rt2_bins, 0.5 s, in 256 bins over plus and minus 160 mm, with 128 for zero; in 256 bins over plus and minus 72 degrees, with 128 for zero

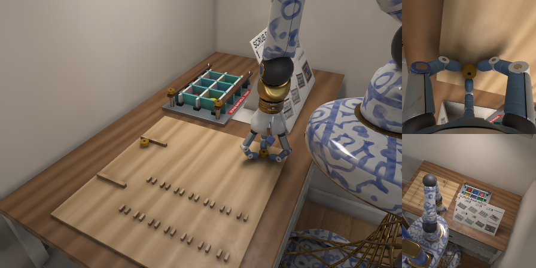R 319 77 11, 0 1 -100, 98 -18 0, 36, tips 0 -26 133, 23 13 133, -23 13 133. Base. Camera 170 684 522, 40 -70 -59, -87 -48 -2

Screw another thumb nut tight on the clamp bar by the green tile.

0 128 128 127 128 128 128 218 128 135 127 121 124 126 136 124 126 128 128 128
